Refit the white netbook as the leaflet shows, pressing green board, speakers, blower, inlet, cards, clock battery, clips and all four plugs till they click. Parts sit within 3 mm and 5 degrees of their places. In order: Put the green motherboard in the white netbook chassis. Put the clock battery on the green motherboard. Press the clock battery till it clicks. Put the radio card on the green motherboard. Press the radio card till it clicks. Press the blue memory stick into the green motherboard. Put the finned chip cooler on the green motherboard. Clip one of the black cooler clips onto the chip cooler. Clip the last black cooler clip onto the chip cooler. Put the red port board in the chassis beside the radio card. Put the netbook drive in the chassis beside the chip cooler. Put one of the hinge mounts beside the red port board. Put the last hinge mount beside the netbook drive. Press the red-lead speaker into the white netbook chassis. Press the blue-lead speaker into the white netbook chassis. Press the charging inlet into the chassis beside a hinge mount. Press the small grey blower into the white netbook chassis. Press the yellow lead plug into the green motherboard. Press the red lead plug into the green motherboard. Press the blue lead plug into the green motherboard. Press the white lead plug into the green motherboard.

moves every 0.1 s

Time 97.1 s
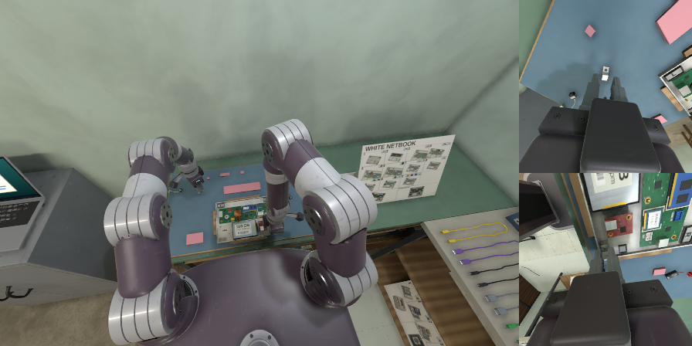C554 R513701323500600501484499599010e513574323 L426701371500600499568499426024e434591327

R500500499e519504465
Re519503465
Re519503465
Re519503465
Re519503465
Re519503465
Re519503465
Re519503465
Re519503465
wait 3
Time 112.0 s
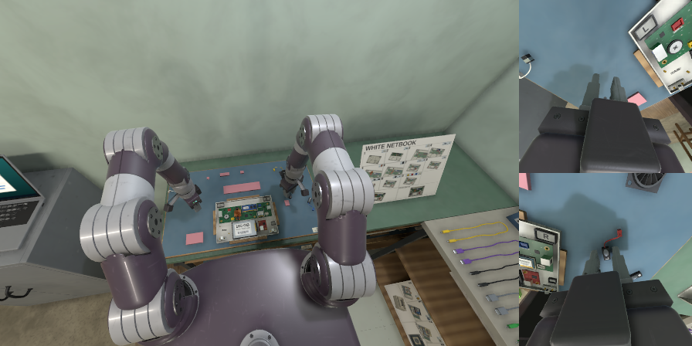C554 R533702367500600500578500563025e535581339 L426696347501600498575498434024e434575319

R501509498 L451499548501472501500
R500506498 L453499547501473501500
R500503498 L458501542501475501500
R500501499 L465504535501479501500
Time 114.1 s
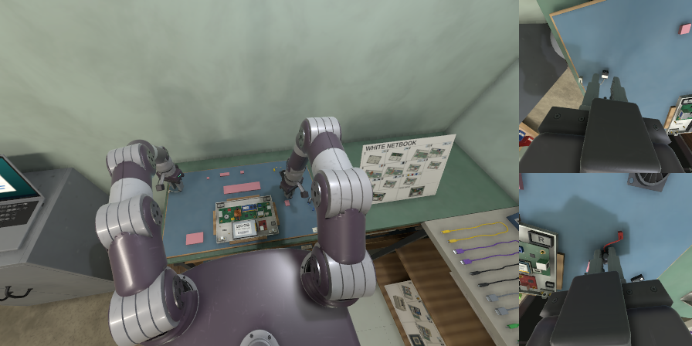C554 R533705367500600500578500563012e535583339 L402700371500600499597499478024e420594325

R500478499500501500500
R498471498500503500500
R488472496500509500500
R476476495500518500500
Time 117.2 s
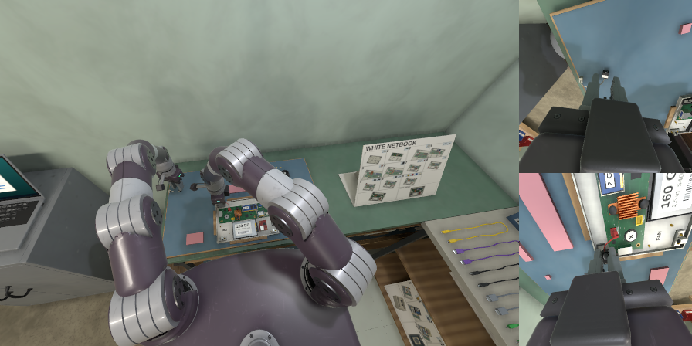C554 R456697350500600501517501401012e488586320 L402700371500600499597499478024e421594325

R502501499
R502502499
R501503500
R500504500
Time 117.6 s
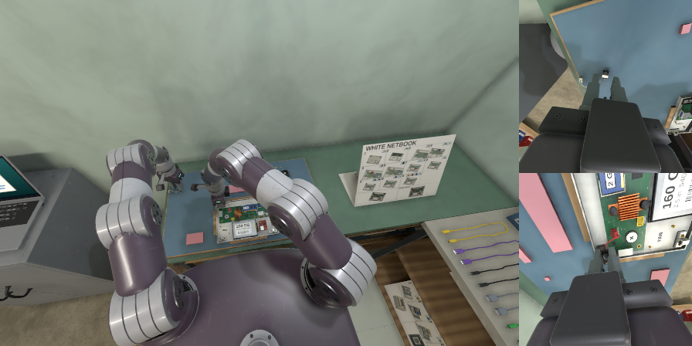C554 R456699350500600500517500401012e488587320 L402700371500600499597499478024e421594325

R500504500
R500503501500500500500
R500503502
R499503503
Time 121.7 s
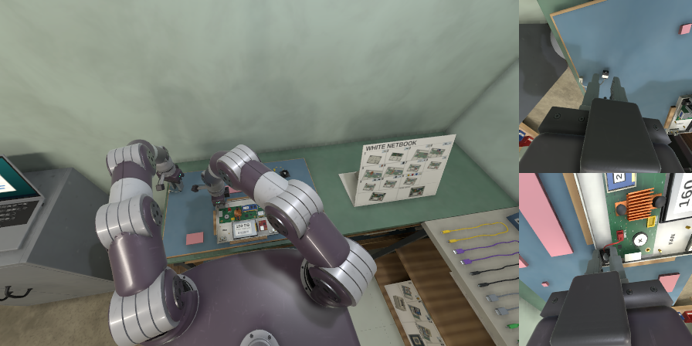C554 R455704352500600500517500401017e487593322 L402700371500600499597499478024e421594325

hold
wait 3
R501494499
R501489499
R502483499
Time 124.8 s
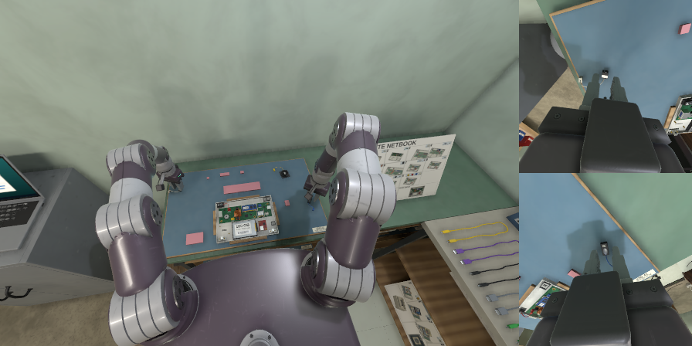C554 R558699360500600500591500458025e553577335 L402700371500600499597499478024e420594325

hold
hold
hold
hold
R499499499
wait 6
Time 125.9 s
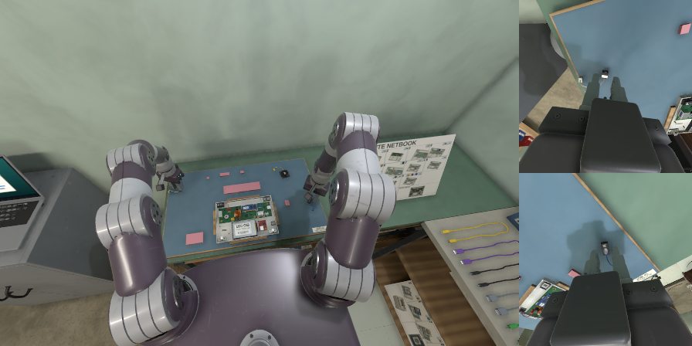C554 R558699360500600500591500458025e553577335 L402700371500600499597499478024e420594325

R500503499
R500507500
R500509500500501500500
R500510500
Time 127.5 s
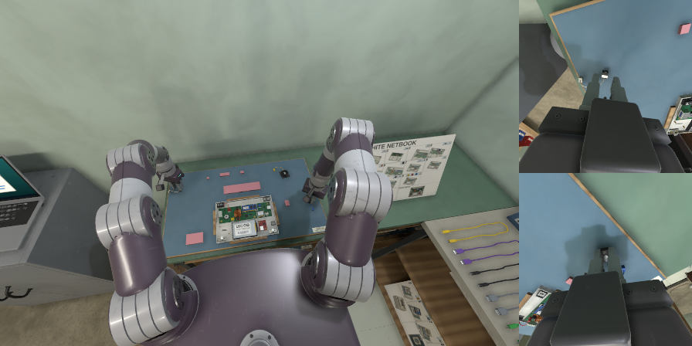C554 R558705360500600500590500456012e554583337 L402700371500600499597499478024e420594325

R500488499
R499479499500501500500
R495472499500503500500
R483471499500509500500
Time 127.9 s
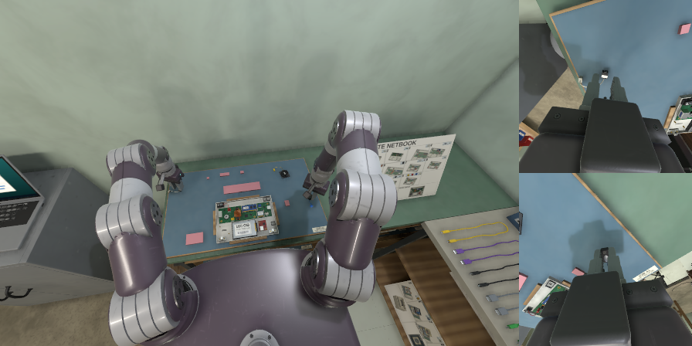C554 R556696360500600501588500453012e552575334 L402700371500600499597500478024e420594325

R469476498499516500500
R453485499499524500500
R440493499500531501500
R434498498500535501500
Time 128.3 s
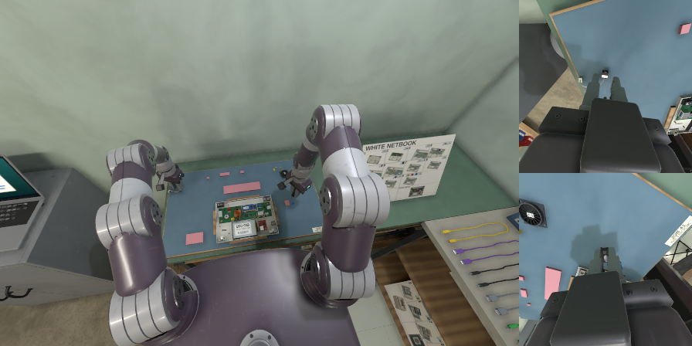C554 R534690360501600500563499423012e539569332 L402700371500600499597499478024e420594325

R433500497500536501500
R438504497501532502500
R449509497501527502500
R465513498500519502500
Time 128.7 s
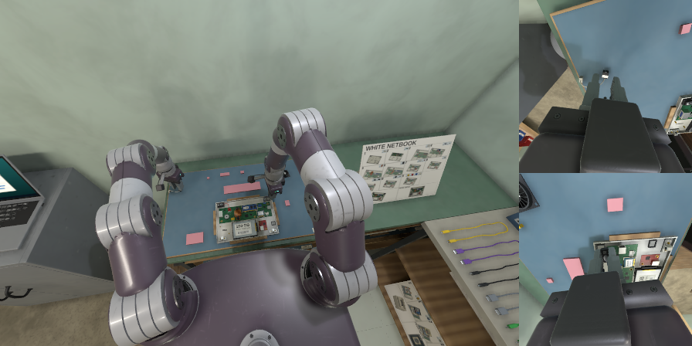C554 R510693359501600500524500403012e521572331 L402700371500600499597499478024e420594325

R480515499500511501500
R491511499500505501500
R497506499
hold
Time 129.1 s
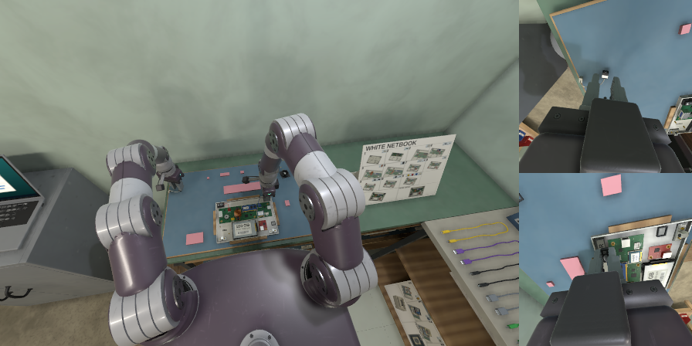C554 R506697359500600500517500401012e517576332 L402700371500600499597499478024e420594325

R501500499
hold
hold
hold
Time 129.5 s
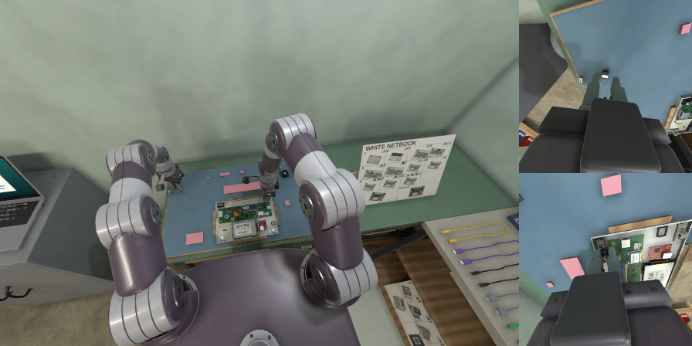C554 R506697359500600500517500401012e517577332 L402700371500600499597499478024e420594325

hold
hold
hold
hold
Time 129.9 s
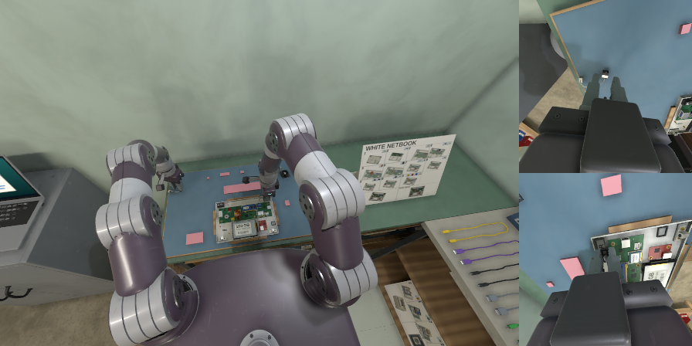C554 R506697359500600500517500401012e517577332 L402700371500600499597499478024e420594325

R502499499
hold
hold
hold
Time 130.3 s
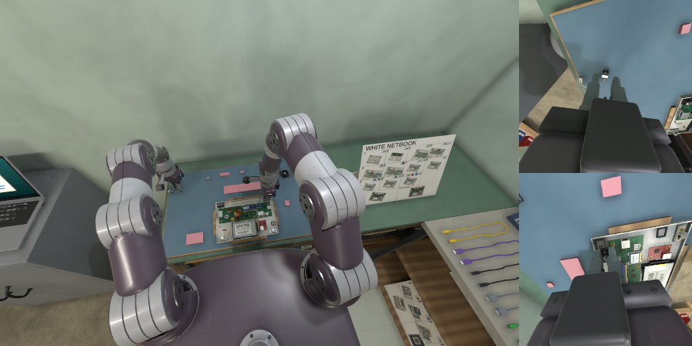C554 R507697359500600500517500401012e517577332 L402700371500600499597499478024e420594325

hold
hold
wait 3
R500500499
R500502499
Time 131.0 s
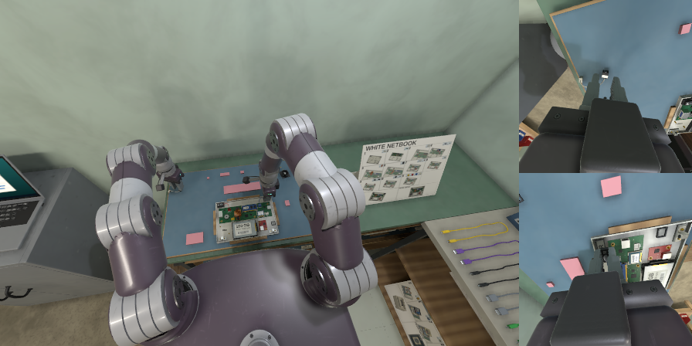C554 R507697359500600500517500401012e517577332 L402700371500600499597499478024e420594325

R501503499
R501503500
R501504500
R501504500
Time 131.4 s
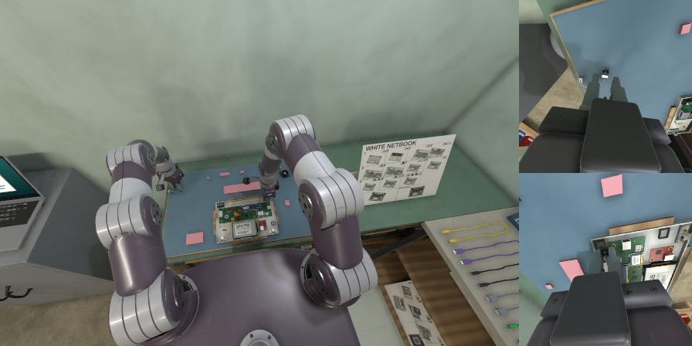C554 R507699359500600500517500401012e517578333 L402700371500600499597499478024e420594325

R501503501
R502503503
R502504503
R501504502
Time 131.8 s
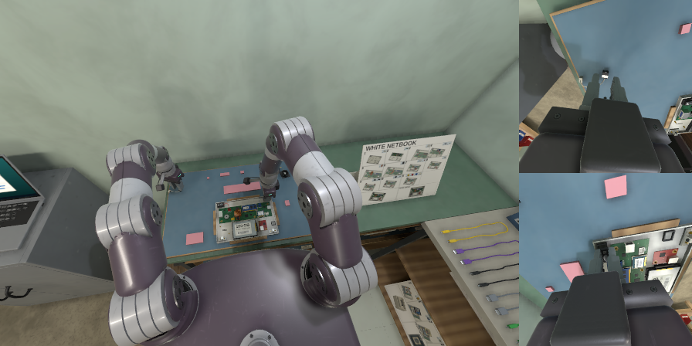C554 R507701360500600500517500401012e517580334 L402700371500600499597499478024e420594325

R501503502501501500500
R501501501
R501501500
hold
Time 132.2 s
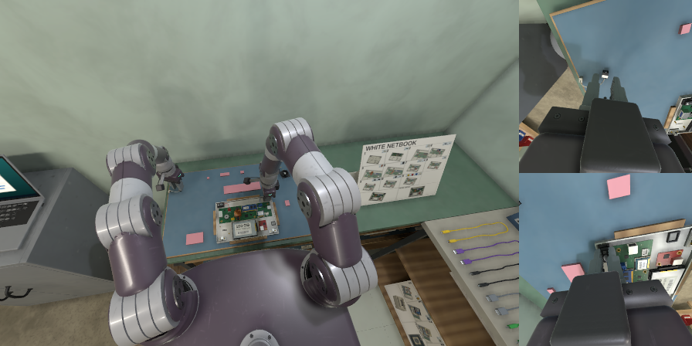C554 R507702361500600500516500401012e517581334 L402700371500600499597499478024e420594325

hold
hold
hold
R501500499
R501502499
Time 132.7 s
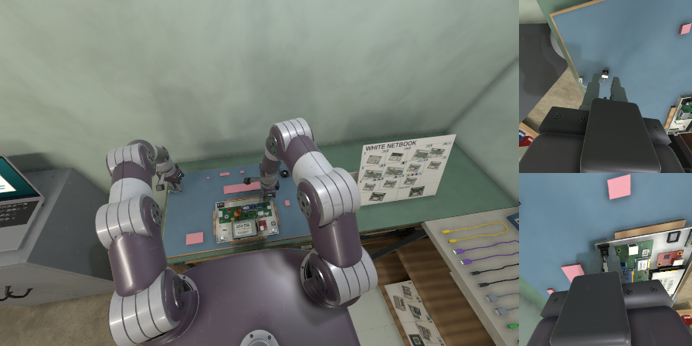C554 R507703361500600500516500401012e517582334 L402700371500600499597499478024e420594325

hold
R500501499
hold
hold
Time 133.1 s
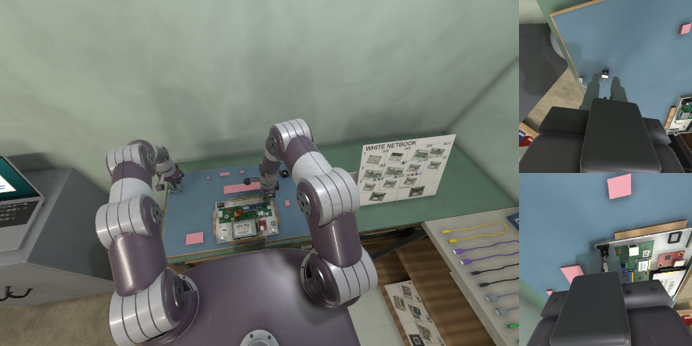C554 R507703361500600500516500401012e517582335 L402700371500600499597499478024e420594325

hold
R501502499
R501504499
R501507499
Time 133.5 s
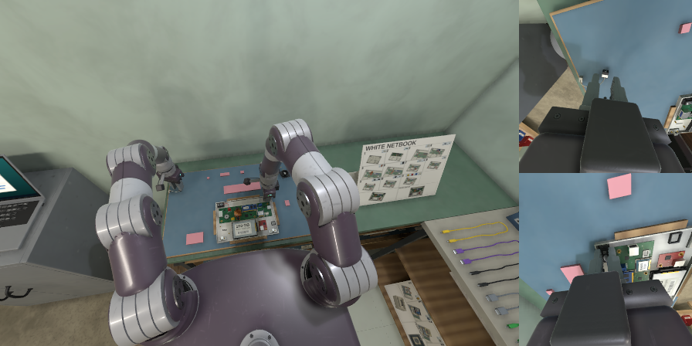C554 R507704362500600501516501401012e517583335 L402700372500600499597499478024e420594325

R501508499
R501508499
hold
hold
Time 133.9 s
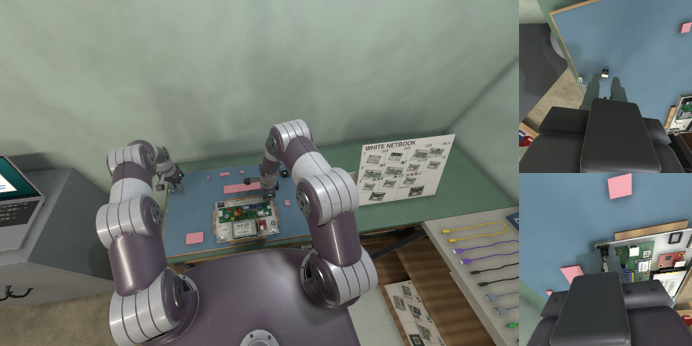C554 R507704362500600500516500401012e517583336 L402700372500600499597499478024e420595326

R501504499
R501501499
R501500499
R501500499500500500510
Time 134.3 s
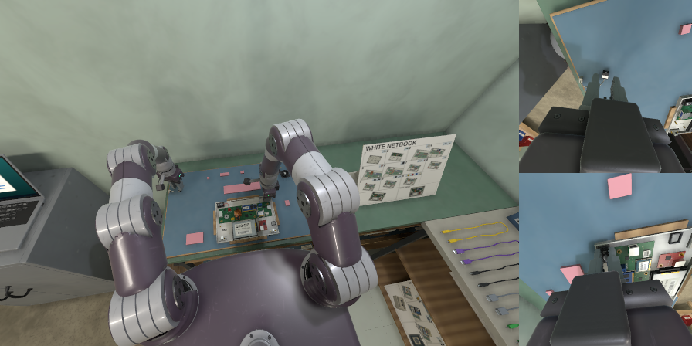C554 R507704361500600500516500401013e517583335 L402700371500600499597499478024e420594325

R501500499500500500505
hold
hold
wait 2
R501494499
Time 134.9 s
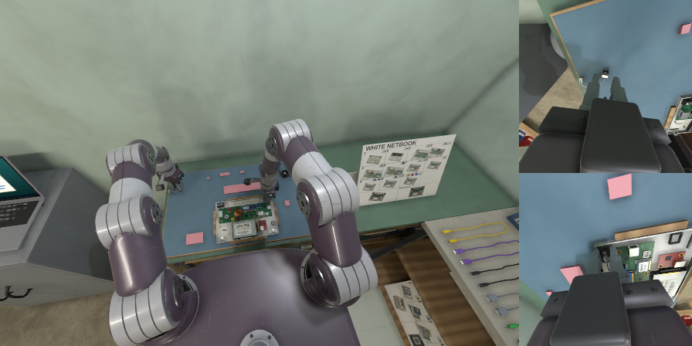C554 R507704361500600500516500401017e517583335 L402700371500600499597499478024e420594325

R501489499
R501483499
R501480500500498500500
R504485505500492500500
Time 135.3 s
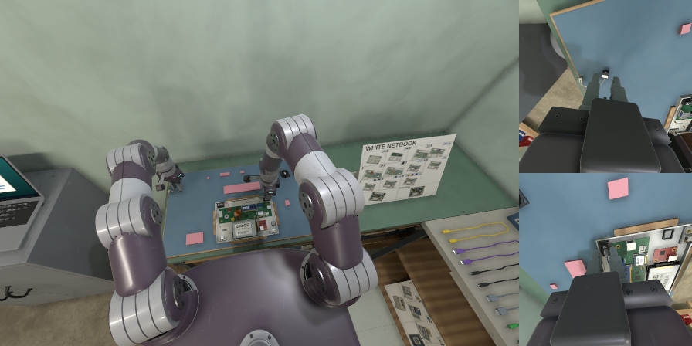C554 R507697361500600501517501402017e518577333 L402700371500600499597499478024e420594325

R508492512499484500535
R514497522500472500500
R519499530500462500500
R522500535500455500500 L501502499
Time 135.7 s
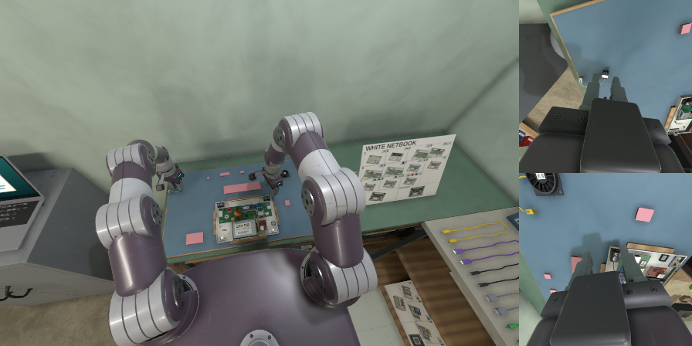C554 R513695370500600500554500416052e523578336 L402700371500600499597499478024e420594325

R524500537500451500500 L501506499
R525499539501450500500 L501509499
R524499539501450499500 L501509499
R523500536501452499500 L500508499
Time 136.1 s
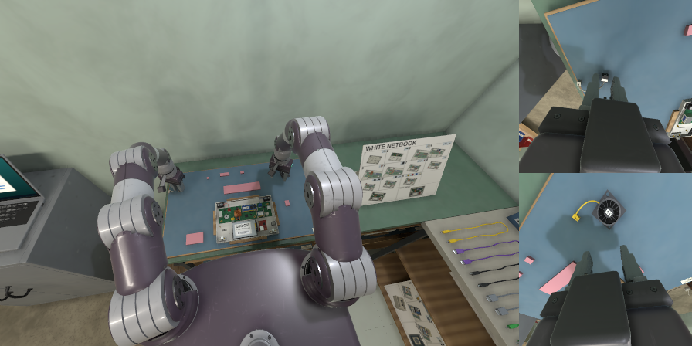C554 R522695387500600499597500475052e530586342 L402703371500600499597499478024e420597325

R521502533501456500500 L500506499
R516505525501466500500
R511507516501478499500 L501500499
R506506508501489499500
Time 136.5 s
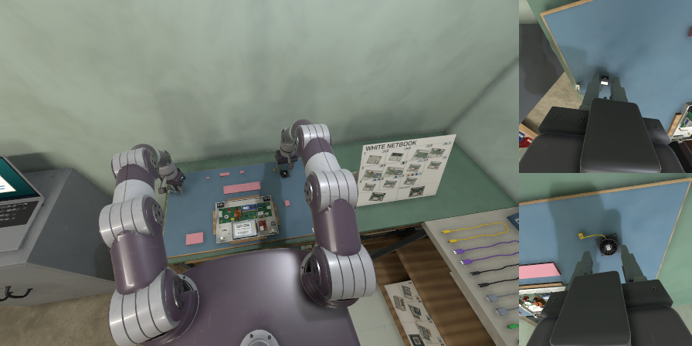C554 R529698399500600499596500526052e534596346 L402705371500600499597499478024e420599325

R502503502501496500500 L500500498500500500476
R500501499 L500499499
hold
hold
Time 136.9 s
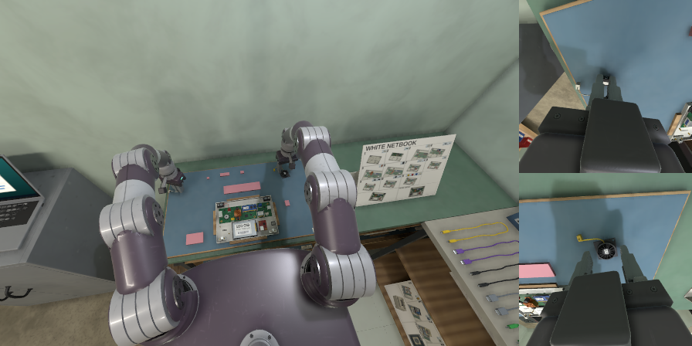C554 R530699400500600500595500530052e535597346 L402705371500600499597499478011e420599325

hold
hold
L500494498
L500488498
L501478499
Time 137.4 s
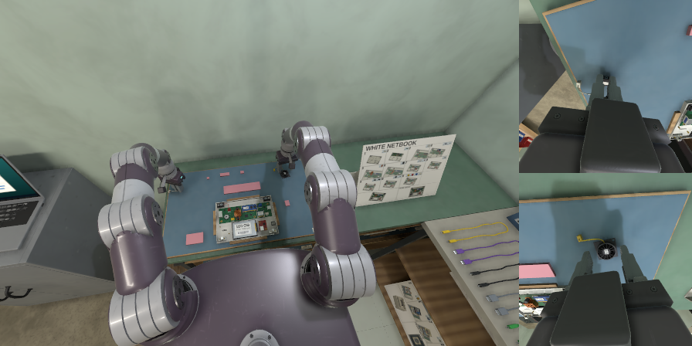C554 R530699400500600500596500530052e535597346 L402704371500600499597500478011e420597325

L503469498500501500500
L510467495500503500500
L521470492500506500500
L537479488499511500500
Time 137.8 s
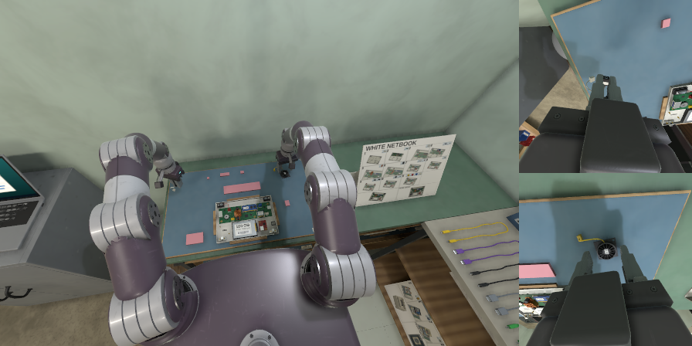C554 R530699400500600500596500530052e535597346 L405692370500600500597500475011e423584323

L550488483499515499500
L559494479500518499500
L564498478500520500500
L566499477499520500500
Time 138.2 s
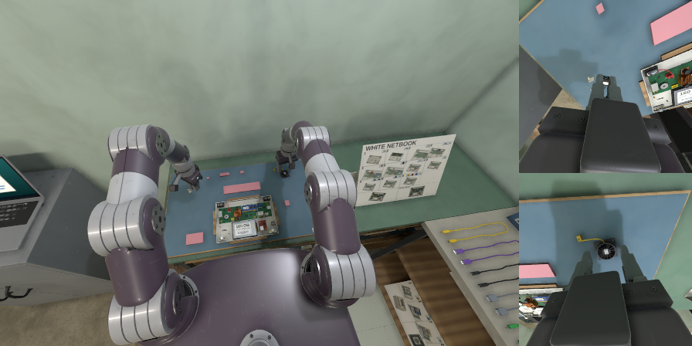C554 R530699400500600500596500530052e534597346 L430687362499600500586501449011e437574321

L567499477499521499500
L567500477499521499500
L566500477499520499500
L567500476500520499500
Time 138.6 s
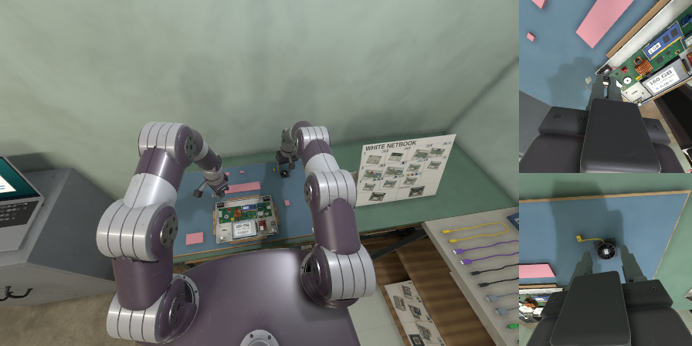C554 R530699400500600500596500530052e534597346 L455687354499600499570500428011e456570318

L566500476500520499500
L566499477499521499500
L566499477499521499500
L565500477500520499500
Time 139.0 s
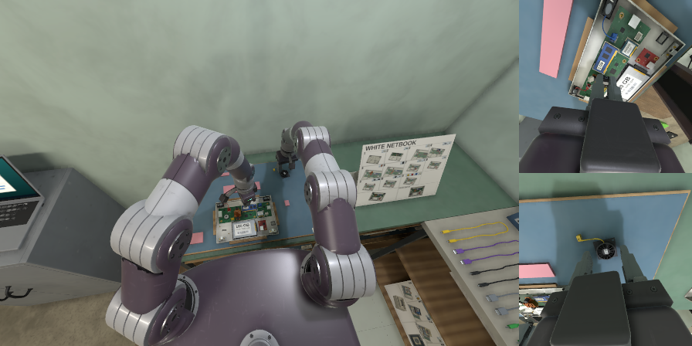C554 R530699400500600500596500530052e534597347 L484687345498600499545500411011e474570312

L562500478500519499500
L550505482499516498500
R499499499 L538511486499512498500
L522514491500507499500
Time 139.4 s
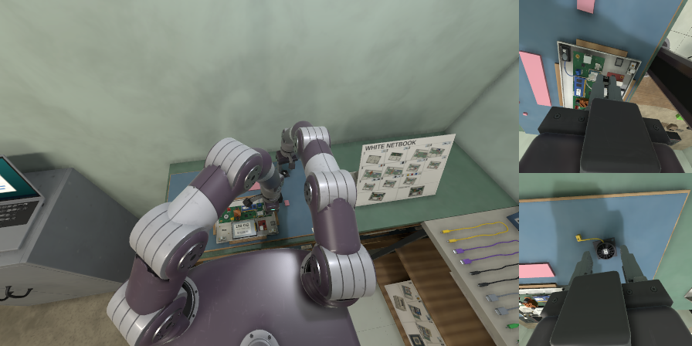C554 R529699400500600500596500530052e534597347 L509690337498600499519499402011e487573307

L510514496
L503509499500501499500
L500504498
L499501499
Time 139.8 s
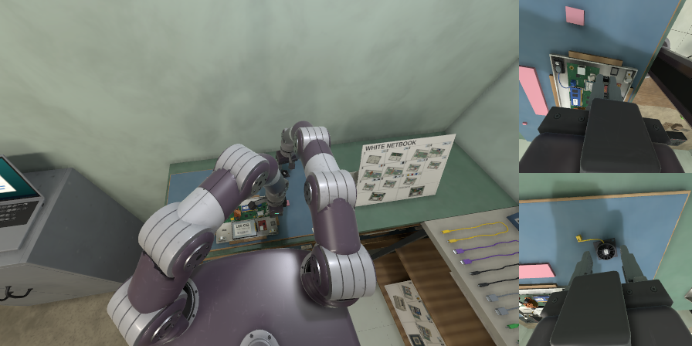C554 R529699400500600500596500530052e534597346 L512694336499600499516499401011e490577307

hold
hold
hold
hold
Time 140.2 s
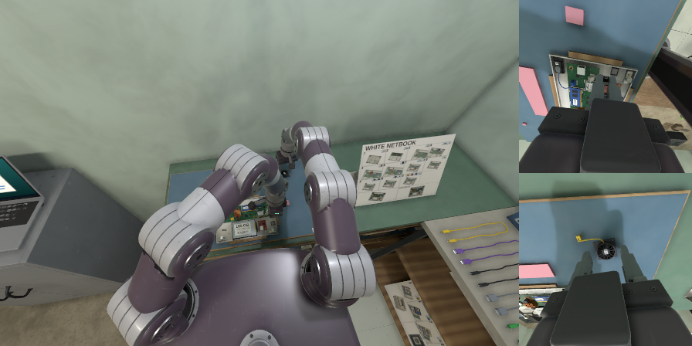C554 R530699400500600500596500530052e534597347 L512694336499600499516499401011e490577308

hold
hold
L498499499
hold
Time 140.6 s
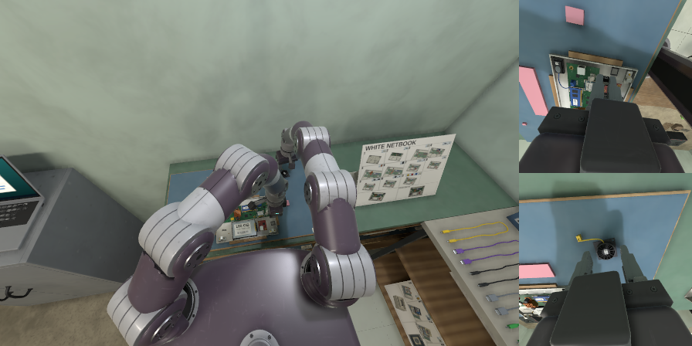C554 R530699400500600500596500530052e534597347 L511694336499600499516499401011e490577308

hold
hold
hold
hold
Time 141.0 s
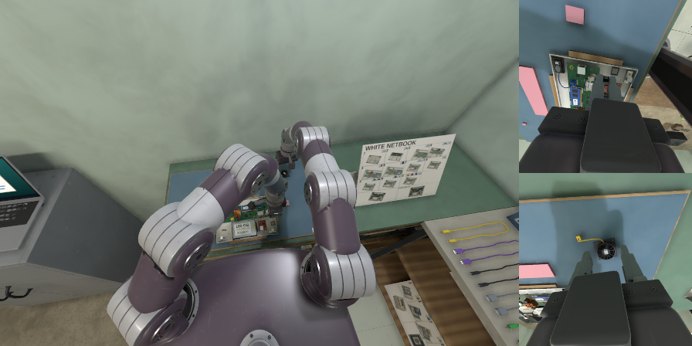C554 R530699400500600500596500530052e534597347 L511694336499600499516499401011e490577308

hold
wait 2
L499500499
L499501499
L499503498
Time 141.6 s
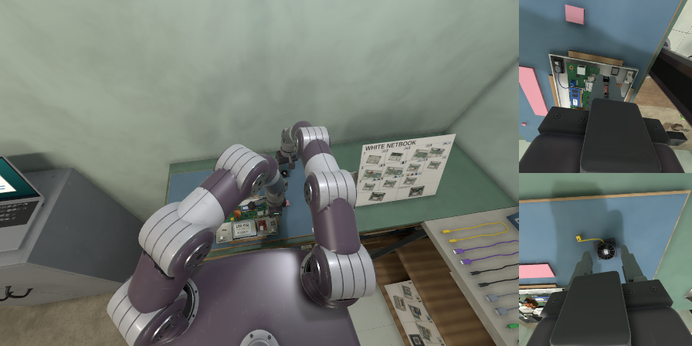C554 R530699400500600500596500530052e534597347 L511695336499600499516499401011e490578308

L500504498
L500505497
L500506495
L500507493
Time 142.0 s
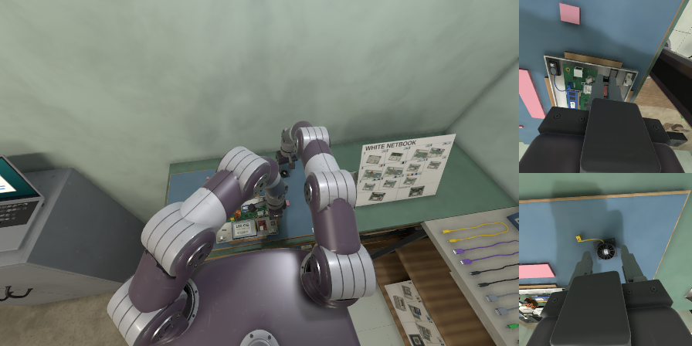C554 R530699400500600500596500530052e534597347 L512697335499600499516499401011e491579308

L500508492
L501509491
L501509492
L500507493
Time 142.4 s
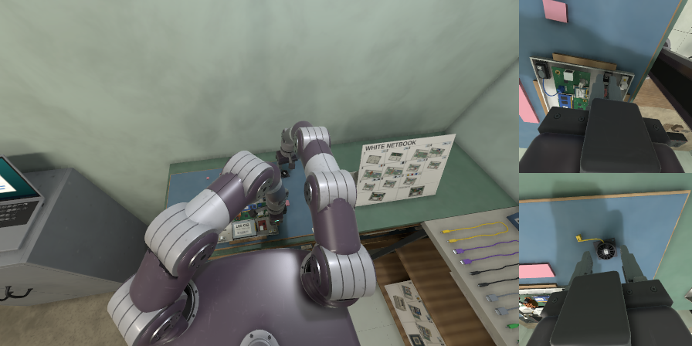C554 R529699400500600500596500530052e534597347 L512702332499600499516499401011e492582308

L500504494
L500502495
L500501497
hold
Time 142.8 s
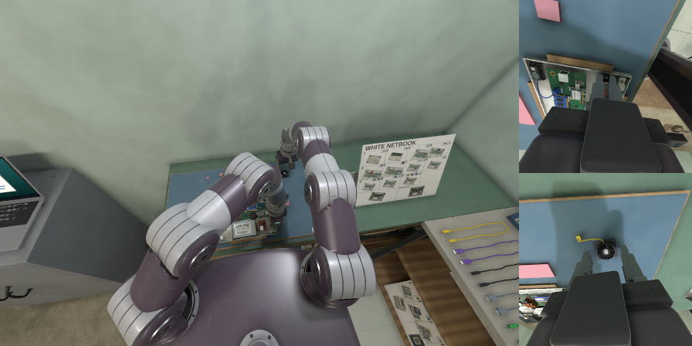C554 R529699400500600500596500530052e534597347 L512703330499600499516499401011e493583307

hold
hold
hold
L499501499
